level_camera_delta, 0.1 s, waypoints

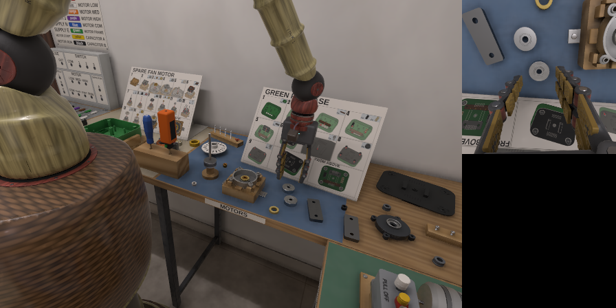R 204 420 642, -1 100 0, -90 -1 43, 55. Base. Camera 484, 1 48 88, 100 -3 0

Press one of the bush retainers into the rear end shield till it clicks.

R500500500499501499500 B501500500
